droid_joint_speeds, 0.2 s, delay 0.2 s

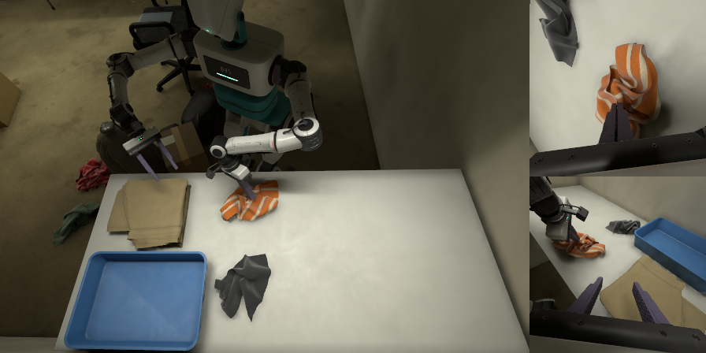R joints 88 41 -82 92 103 -54 -20, 569 -38 978, 27 65 -71, 93 -38 0, 69. L joints 100 37 -108 107 -102 99 -126, 466 270 874, 12 45 -89, -21 -86 -47, 2. Torso joints 308. Base. Camera 814 584 1869, -40 -27 -88, -48 87 -5

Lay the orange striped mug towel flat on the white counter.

[-0.01, 0.00, -0.01, 0.01, -0.01, 0.01, 0.00, 0.46, 0.21, 0.29, 0.12, 0.31, 0.07, -0.10, -0.03, 1.00, 0.006, 0.000, 0.000, 0.00]
